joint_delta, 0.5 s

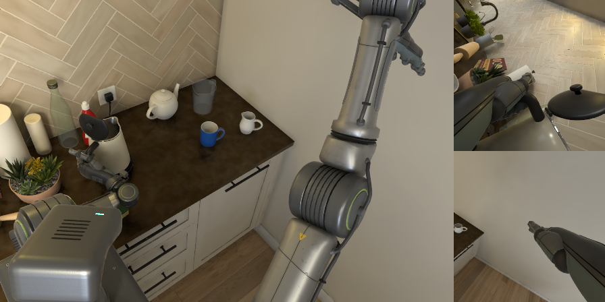R joints 122 9 34 14 -115 24, 711 17 791, 0 0 -100, 100 0 0, 34, tips 67 123 88, 31 168 119, 5 182 121, -21 172 116, -47 143 106. L joints -12 33 107 108 109 -4, 322 723 199, 38 90 22, 92 -37 -9, 0, tips 64 -119 92, 26 -52 91, 6 -55 88, -14 -55 84, -35 -60 88. Torso joints 891. Camera 47 -243 1211, 50 47 -73, 77 -63 11

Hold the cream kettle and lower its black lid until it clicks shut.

R497501508501495501501t501500500i500503496m500500501r500500500l499502497 L515493448509486547500t501500500i500498498m500499498r500499500l500500500
